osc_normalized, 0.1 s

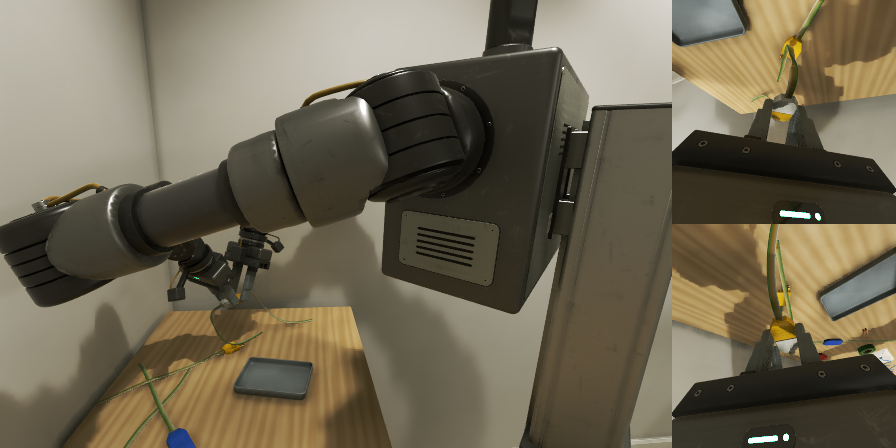R 560 126 136, -5 39 -92, -99 -16 -1, 31. L 555 160 139, 9 -52 -85, 99 16 0, 31. Base. Camera -96 552 500, 62 -75 -24, -77 -64 2

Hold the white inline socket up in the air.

[0.001, 0.003, 0.000, 0.000, 0.000, 0.000, -0.10, 0.000, 0.000, 0.000, 0.000, 0.000, 0.000, 1.00, 0.000, 0.000, 0.000]
